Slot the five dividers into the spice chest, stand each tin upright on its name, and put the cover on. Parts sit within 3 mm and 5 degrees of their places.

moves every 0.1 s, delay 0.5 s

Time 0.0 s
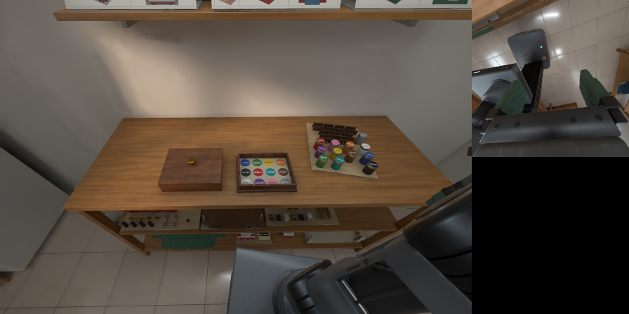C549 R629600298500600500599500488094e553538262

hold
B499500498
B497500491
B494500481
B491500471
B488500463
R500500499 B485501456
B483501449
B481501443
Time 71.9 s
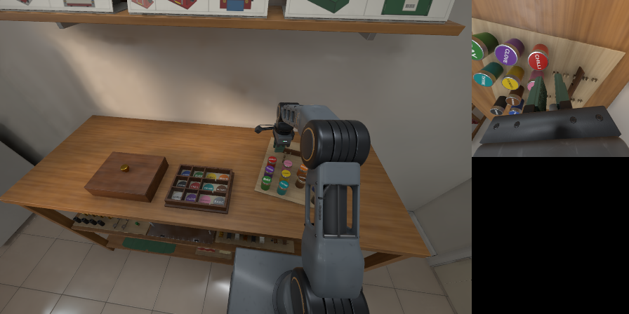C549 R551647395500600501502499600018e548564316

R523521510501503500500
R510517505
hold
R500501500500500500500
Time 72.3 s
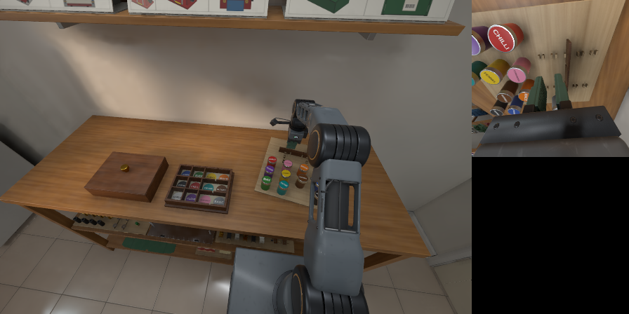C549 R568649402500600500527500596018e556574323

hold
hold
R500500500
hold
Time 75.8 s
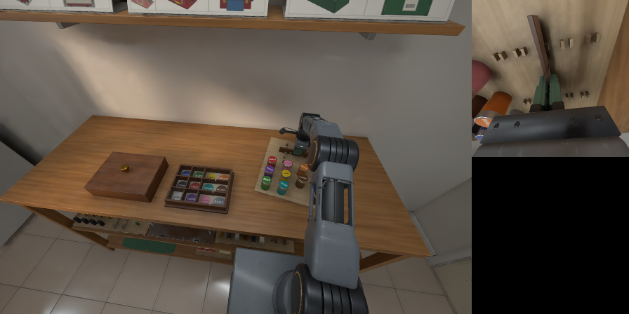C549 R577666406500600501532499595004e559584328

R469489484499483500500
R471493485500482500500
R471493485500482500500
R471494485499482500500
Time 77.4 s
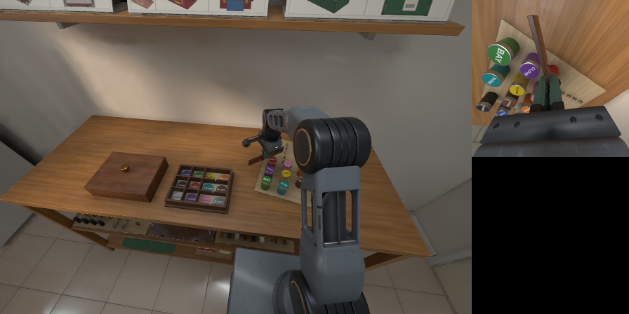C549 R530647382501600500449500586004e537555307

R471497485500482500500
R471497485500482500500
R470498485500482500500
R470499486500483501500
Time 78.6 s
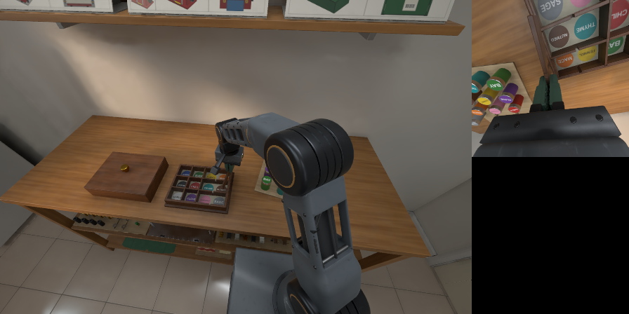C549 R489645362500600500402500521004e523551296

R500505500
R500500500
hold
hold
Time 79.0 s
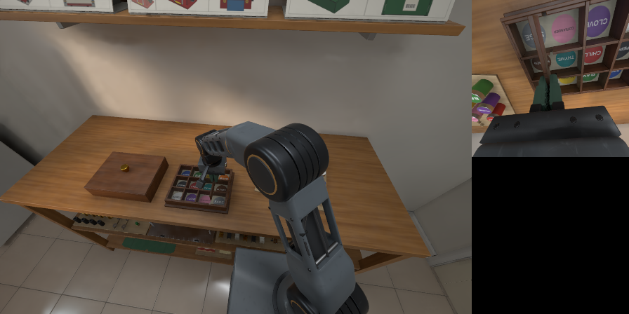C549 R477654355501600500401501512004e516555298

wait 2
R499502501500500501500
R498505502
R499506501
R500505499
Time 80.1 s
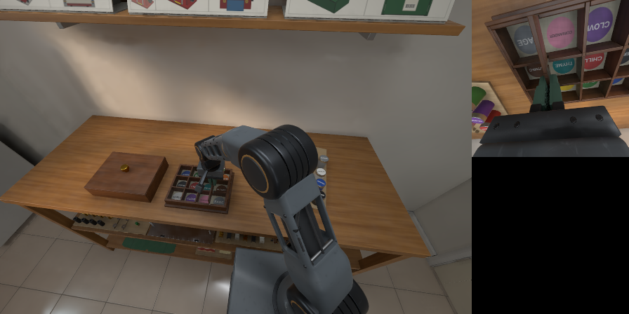C549 R476658355500600500401500513004e515556299

R499501500
R499502499
R500502499
R501501500
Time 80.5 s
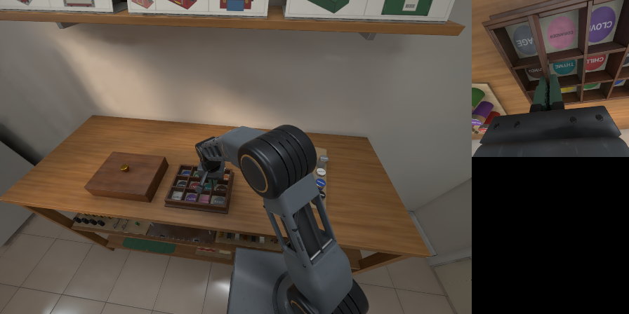C549 R476658356500600500401499512004e515557299

hold
R501500500
R500501500
hold
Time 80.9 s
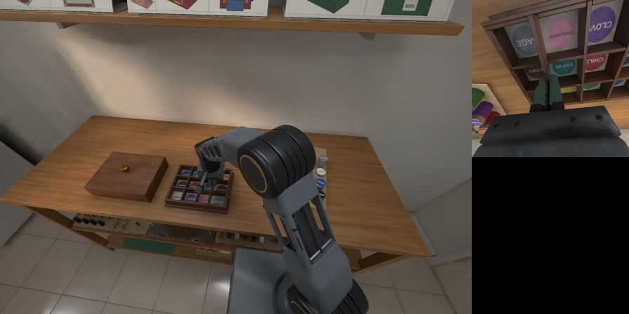C549 R476659355500600500401500512004e515557299

hold
hold
R500503500
R501506499
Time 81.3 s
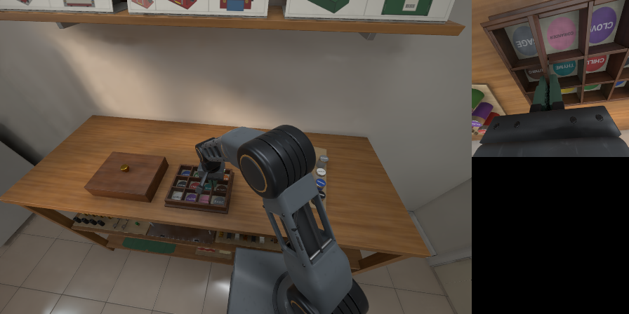C549 R476659355499600500401499512004e515557300

R501507499500499499500
R500506500
R500504501
R500502501500500500500
R500501500
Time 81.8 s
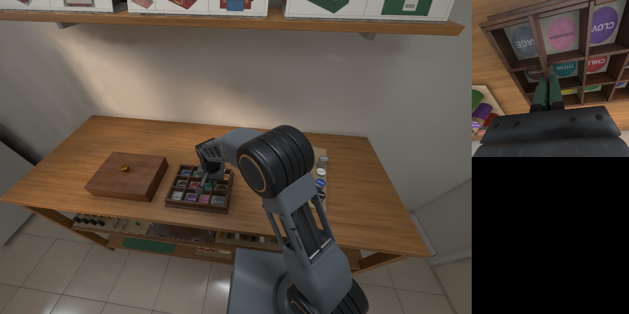C549 R476661355500600500401500512004e514557300

R500502499
R499502500
R499502501
R499503500
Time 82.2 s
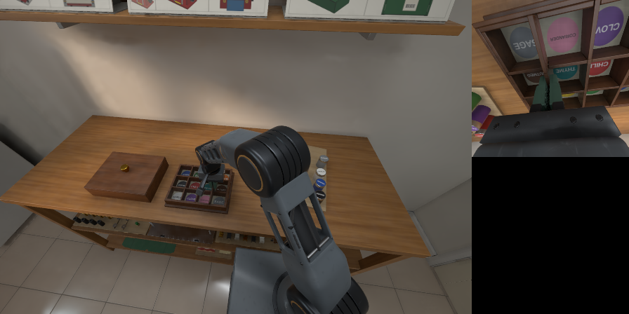C549 R476662355500600500401500512004e514558301

hold
R500504499
R500504500
hold
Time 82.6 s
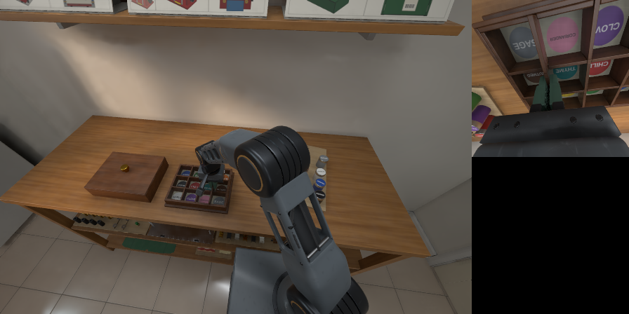C549 R476662356500600500401500512004e513558301

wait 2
R500502500
R500500499498500500500
R500500500
R500501501
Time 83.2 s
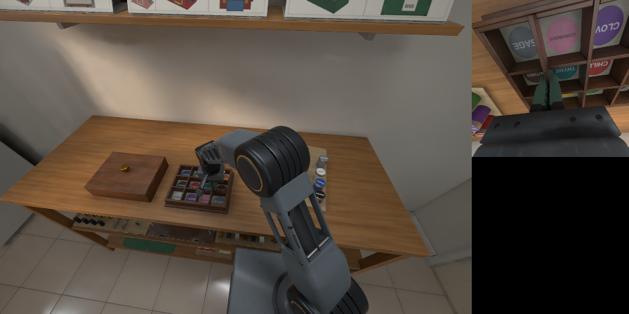C549 R476662356500600501401500512004e513558301

R500501500
R500501498
R500500499
R500500501
R500501500
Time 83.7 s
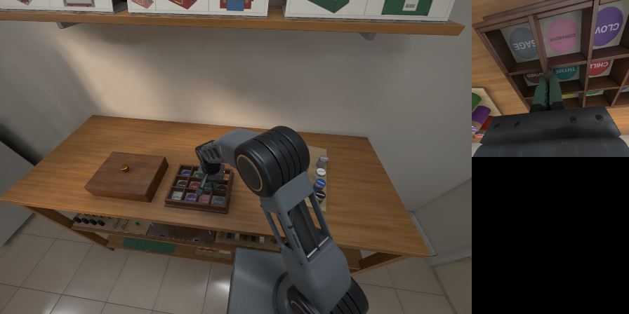C549 R476663356500600499401500512004e514559301

R500501499
R501501499
R501501500
hold
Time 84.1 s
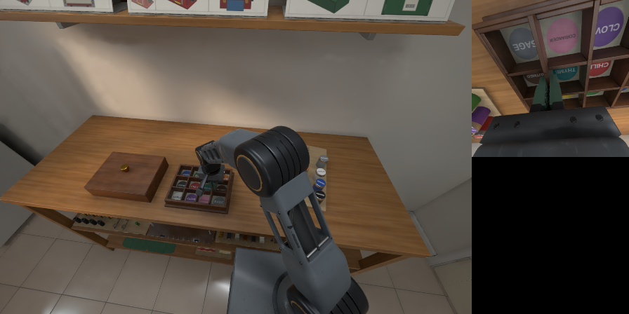C549 R476663355500600499401500512004e513559301

R500501500
hold
hold
hold
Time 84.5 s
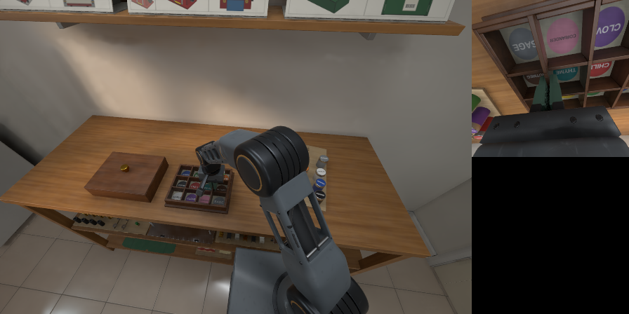C549 R476663355500600499401500512004e513559301

R500501500
R500503500501500501500
R500504500
R501505500
R500505500
R500505500
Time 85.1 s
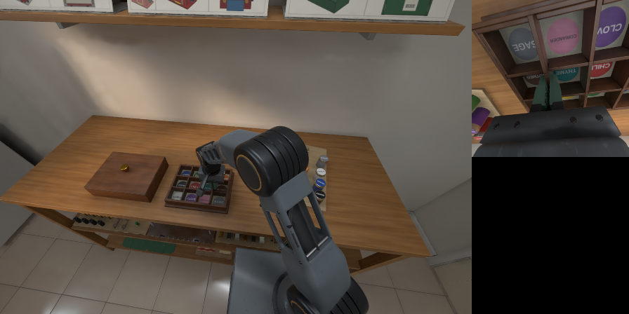C549 R476664355500600499401500512004e513559302

R500504500
hold
hold
R500500500
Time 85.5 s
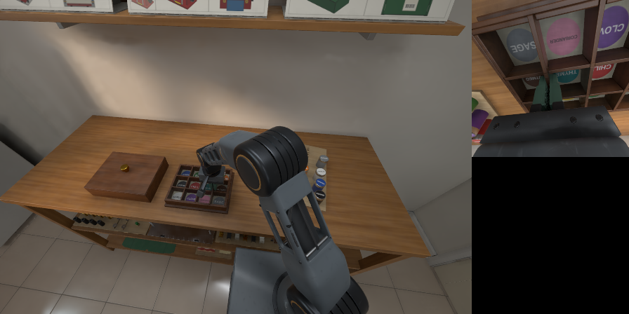C549 R476666355499600500401499512004e513560302

hold
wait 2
R500500500500500500510
hold
hold
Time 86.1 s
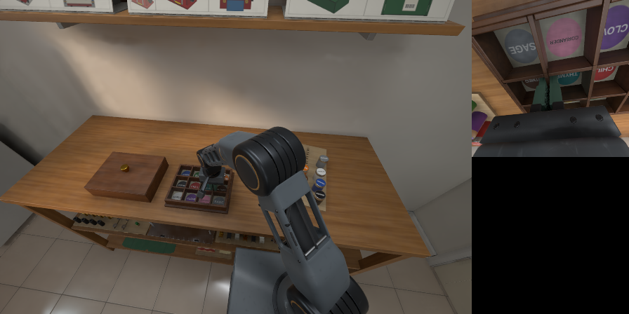C549 R476666355499600500401499512004e513560302

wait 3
R500496500
R501486500
R502475500500500500540
R506463500500500500540
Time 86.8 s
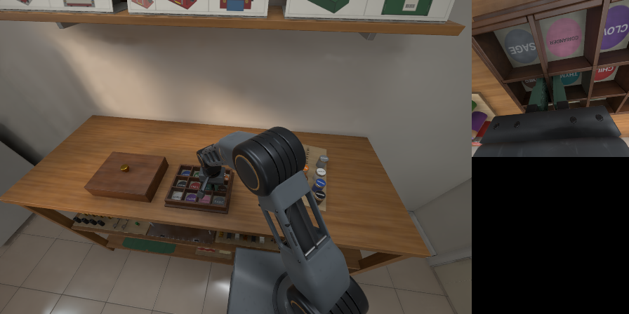C549 R476667355499600500401499512014e513560302

R513460501500502500540
R523469501500507500540
R530480502500512500540
R533489502500516499532
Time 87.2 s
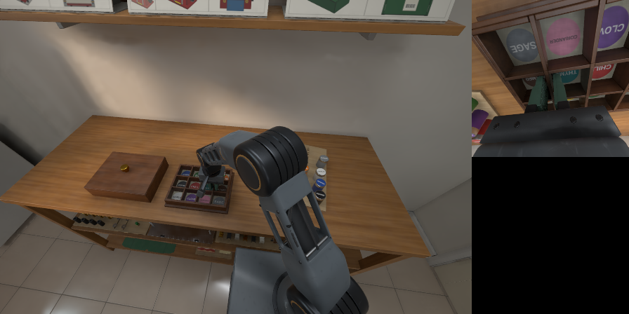C549 R476662355499600500401499512014e515557300

R533494502500517499500
R532496502500518500500
R532498502499518500500
R532500501499517500500
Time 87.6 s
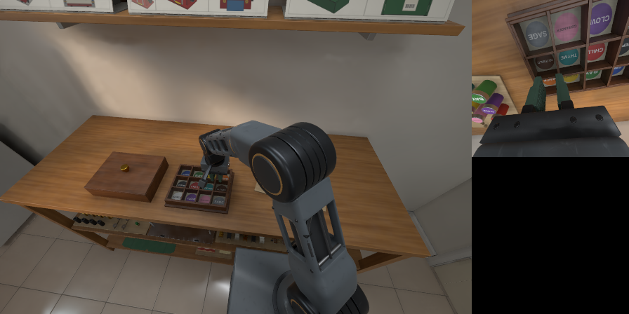C549 R484647356499600500402499519030e523550294

R533501502500518499500
R533501502500518499500
R532502502500517500500
R532502502500517500500
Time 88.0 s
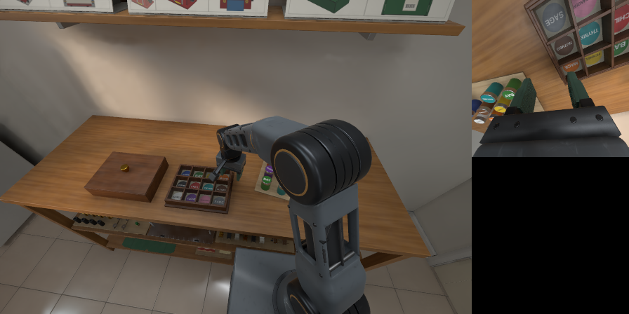C549 R498645357499600500411499545057e529547292

R533505502500517499500
R535509502500515499500
R531514502500510500500
R521518501500505500500
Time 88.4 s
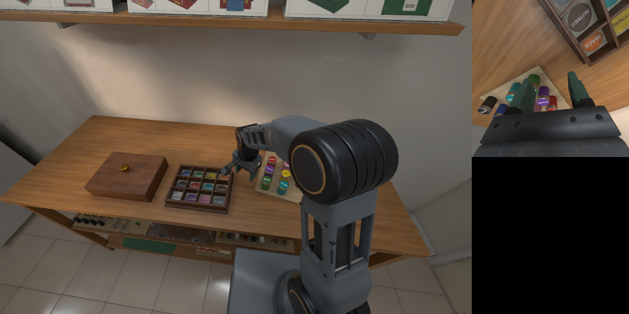C549 R514645358499600500428500570057e534546291

R511516501
R504509500
hold
hold
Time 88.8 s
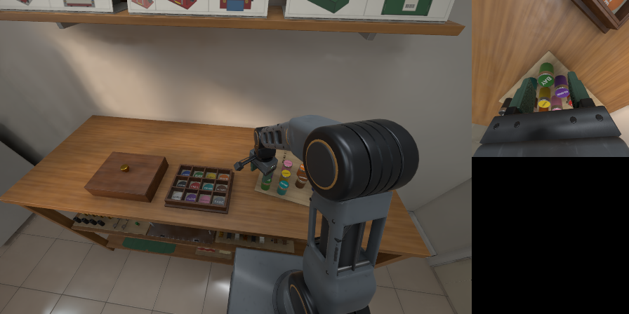C549 R527648359500600500444500583057e539546292

hold
hold
R500507501
R500514502
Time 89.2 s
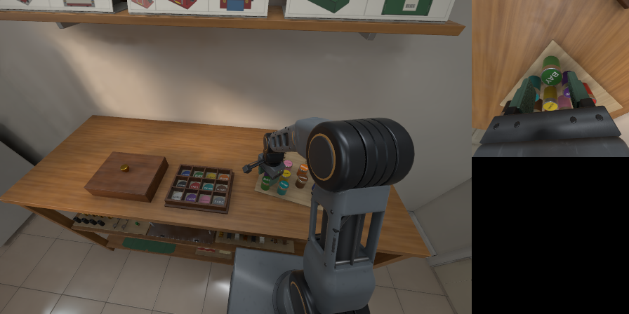C549 R532654359500600500446500584057e540547295

R500516502
R500513501500500500460
R500510500500500500460
R500508500500500500460
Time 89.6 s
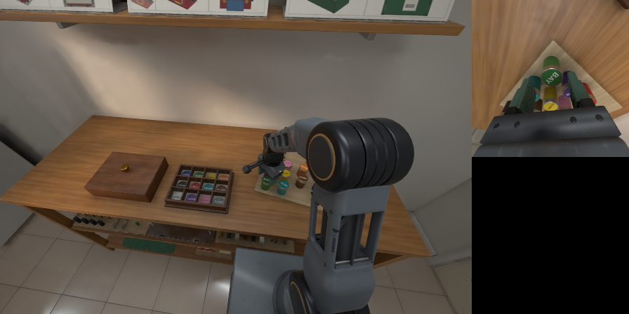C549 R532655359500600500446500584057e539548296

R500505500500500500460
R500501500500500500460
R500501500500500500490
R500501500500500500490
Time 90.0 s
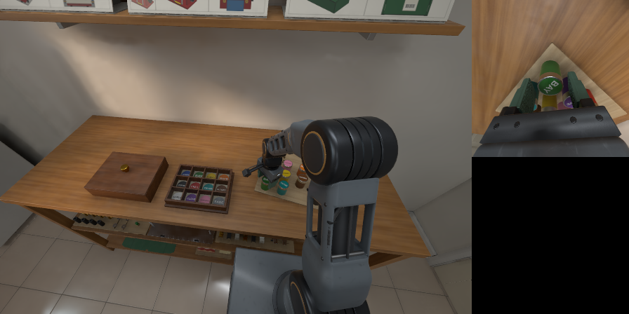C549 R532661359500600500446500584048e539550299

R500501500500500500490
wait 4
R498490500
R494479501
R481473503500502500500
R468473506500505500500
R459477508500510500500
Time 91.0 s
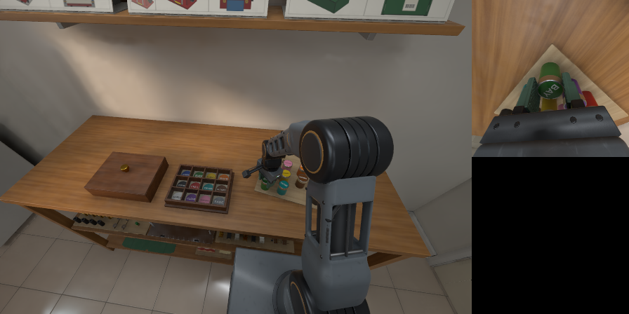C549 R532662359500600500446500584040e539550300

R455483508500514500500
R452488508500515500500
R451491508500515501500
R451493509500516501500
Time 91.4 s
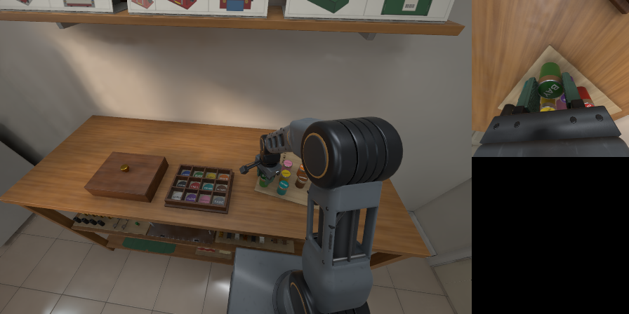C549 R526653360500600500448500585040e536548295

R452494509500516500500
R451495509500515500500
R451495509500515501500
R451496509500516501500
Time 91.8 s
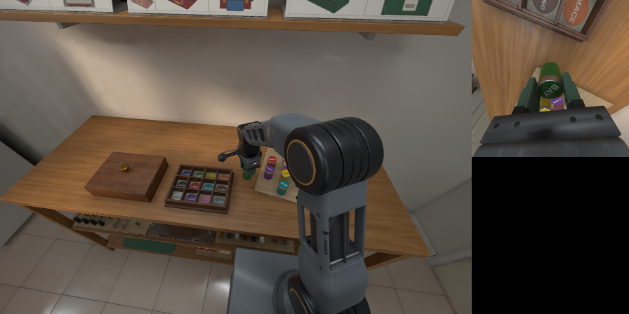C549 R505646364501600500466500594040e529550296

R451498509500515501500
R453502508500512500500
R458507507500508500500
R471513505501504501500
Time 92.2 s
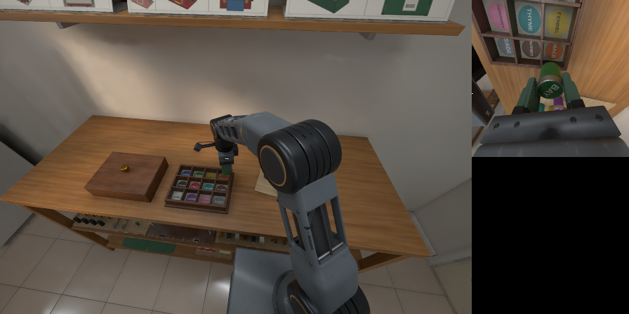C549 R481643368500600500493500600040e519556301

R484516503
R494511501
R499503501500500500500
R501500500
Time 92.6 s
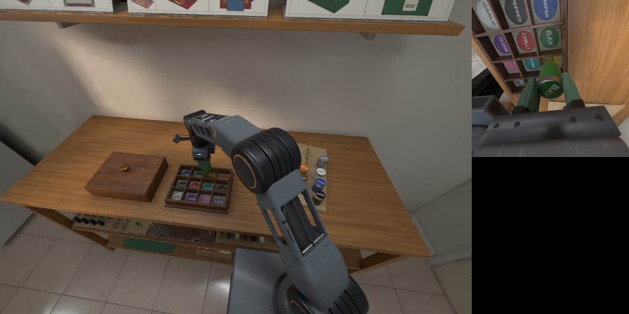C549 R462643371501600499510501599040e508567306

hold
hold
hold
R500510501
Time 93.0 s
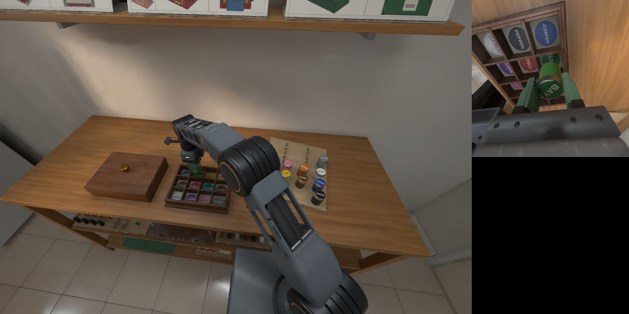C549 R456649372500600500512500599040e505571308

R500520501
R500523501
R500520501
R501516500
R500511500500500500510
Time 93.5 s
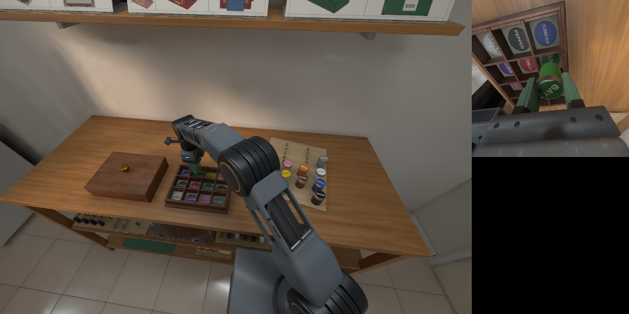C549 R456649372500600500512500599040e505571308

R500505500500500500508
R500501500
hold
hold
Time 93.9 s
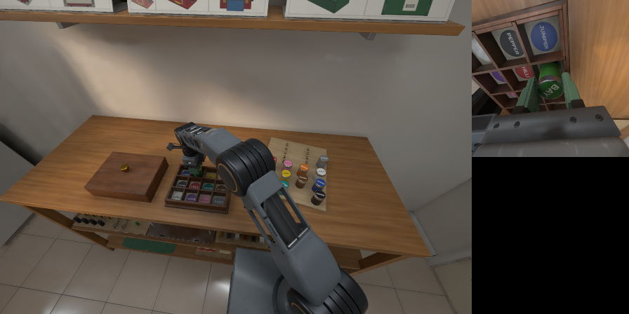C549 R456659373500600500512500599040e503575310

hold
hold
hold
R500488500
